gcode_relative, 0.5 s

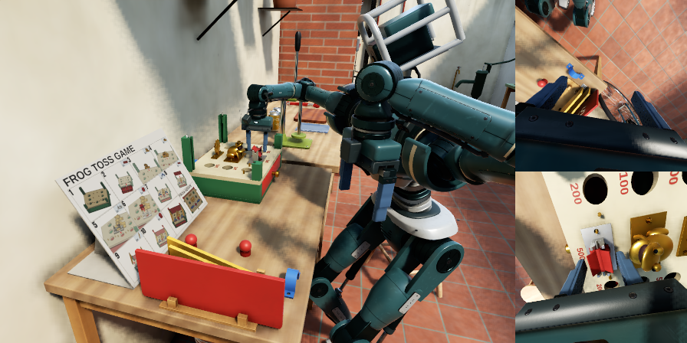R 346 -370 143, 0 0 -100, 89 -45 0, 52. L 319 314 280, 0 0 -100, 0 100 0, 110. Base. Camera 633 776 563, -22 -89 -40, -97 24 1

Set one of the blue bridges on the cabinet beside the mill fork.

T1 G91 G1 X39.0 Y-28.0 Z46.8 A-3.2 B1.3 C3.2 S53.2
